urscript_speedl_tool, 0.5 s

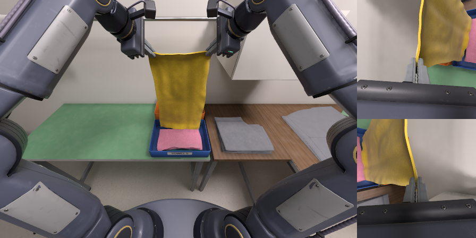R 114 135 484, -32 67 67, 0 -71 71, 3. L -98 137 474, 33 67 67, 0 71 -71, 3. Base. Head 0 45. Camera 623, 0 71 71, 100 0 0

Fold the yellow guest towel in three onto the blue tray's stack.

speedl(in_tool([0.006, -0.038, -0.018, 0.00, 0.00, 0.00]), a=5) # right
rq_move(255) # right
speedl(in_tool([0.005, 0.034, -0.019, 0.00, 0.00, 0.00]), a=5) # left
rq_move(255) # left
set_base([0.000, 0.000, 0.000])
set_head([0.00, 0.00])
